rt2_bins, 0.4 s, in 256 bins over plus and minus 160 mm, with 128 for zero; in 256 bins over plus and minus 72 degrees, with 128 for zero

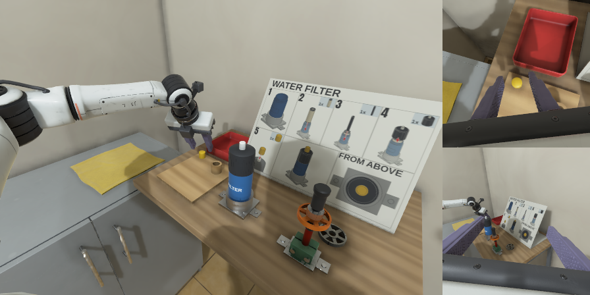R 317 -306 381, 66 74 -14, 71 -68 -20, 128. L 604 459 55, 50 18 -85, 34 -94 0, 51. Base. Head 35 30. Camera 144 52 395, 71 50 -49, 58 -82 0

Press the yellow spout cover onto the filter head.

0 128 128 128 128 128 128 0 128 128 110 128 128 128 180 128 128 128 128 128
